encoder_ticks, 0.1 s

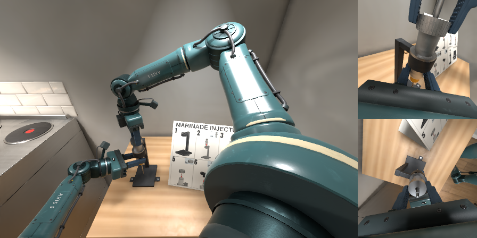R joints -48 140 39 98 -60 68 143, 475 -260 1016, -1 0 -100, -96 27 1, 43. L joints 53 -17 -50 34 -74 62 -88, 474 -261 912, -23 -94 -26, -97 23 1, 33. Torso joints 401. Base. Head -49 32. Camera 88 -68 1352, 56 -64 -52, -75 -66 0
1500,3641,2490,3165,1367,2820,3680,43,2656,1850,1484,2438,1204,2754,1049,33,401,0,0,2048,1491,2408

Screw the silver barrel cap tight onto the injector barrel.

1504,3644,2486,3169,1364,2816,3696,55,2654,1852,1483,2445,1202,2746,1054,46,401,0,0,2048,1491,2408
